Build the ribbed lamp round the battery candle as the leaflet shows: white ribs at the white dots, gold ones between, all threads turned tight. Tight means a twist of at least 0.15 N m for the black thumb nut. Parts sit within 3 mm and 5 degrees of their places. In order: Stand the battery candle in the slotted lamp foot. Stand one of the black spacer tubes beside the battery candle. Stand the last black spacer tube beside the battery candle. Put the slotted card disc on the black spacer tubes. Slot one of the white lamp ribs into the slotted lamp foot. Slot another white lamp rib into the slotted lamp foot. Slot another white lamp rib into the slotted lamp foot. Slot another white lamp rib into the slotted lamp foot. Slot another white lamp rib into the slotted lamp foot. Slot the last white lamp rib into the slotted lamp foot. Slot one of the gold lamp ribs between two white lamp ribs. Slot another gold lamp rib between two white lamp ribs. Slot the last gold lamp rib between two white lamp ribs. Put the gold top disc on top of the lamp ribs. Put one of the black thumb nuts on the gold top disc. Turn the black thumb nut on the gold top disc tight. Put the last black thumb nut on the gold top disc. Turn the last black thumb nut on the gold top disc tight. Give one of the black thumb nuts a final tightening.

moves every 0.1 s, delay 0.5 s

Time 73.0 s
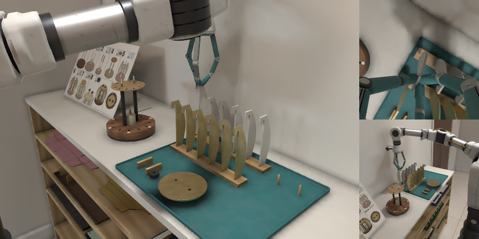C523 R512569485499600501564501423000t500492699i504504699m495504699e498509397

R442504543501505500500
R449504537501504500500
R458505530501503500500
R472507518i488490494m514489493
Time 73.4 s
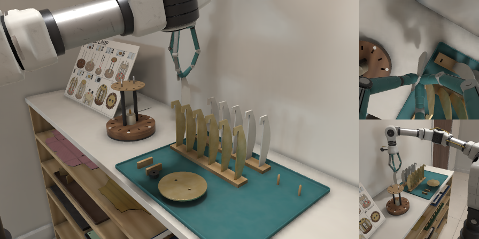C523 R495567498500600501560500420000t500492699i504504699m495504699e491507409

R483509509
R491507502
R496504500
hold
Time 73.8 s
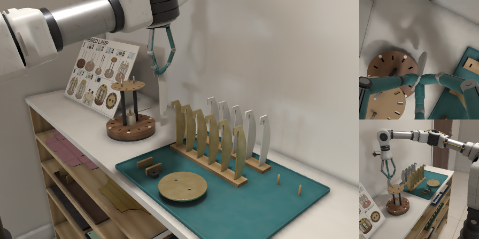C523 R478568511500600501556501417000t500492699i504504699m495504699e483508422

hold
R498499500
hold
R494499499
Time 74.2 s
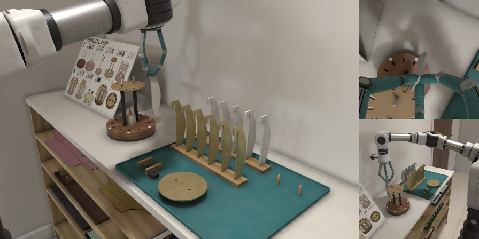C523 R474571514500600502555501417000t500492699i504503699m495504699e481509424

R488499497499500500500
R484499495499501501500
R483499495
R487500496499500501500e500498499
R492501497
R495502499
